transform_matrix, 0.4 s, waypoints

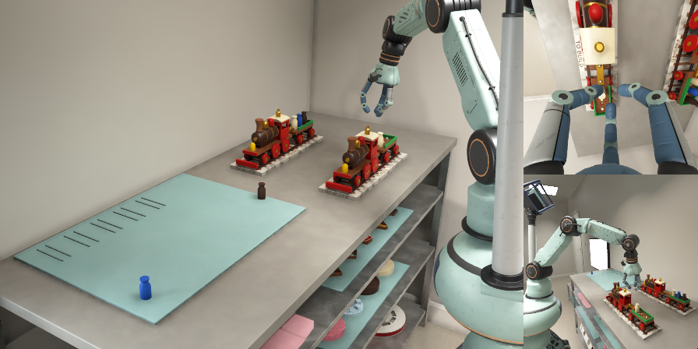R 432 -412 194, 16 10 -98, 85 -51 9, 27, tips 0 -21 147, 18 10 146, -18 11 146. Base. Camera -189 1202 683, 50 -78 -39, -84 -54 1
matrix: 0.497 0.853 0.158 0.432 0.852 -0.515 0.100 -0.412 0.167 0.085 -0.982 0.194; gripper: 0.027; thumb: 0.000 -0.021 0.147; index: 0.018 0.010 0.146; middle: -0.018 0.011 0.146
base: 0.000 0.000 0.000

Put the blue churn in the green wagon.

matrix: 0.523 0.852 0.020 0.446 0.839 -0.520 0.159 -0.270 0.146 -0.067 -0.987 0.190; thumb: 0.000 -0.022 0.147; index: 0.019 0.010 0.146; middle: -0.019 0.011 0.146
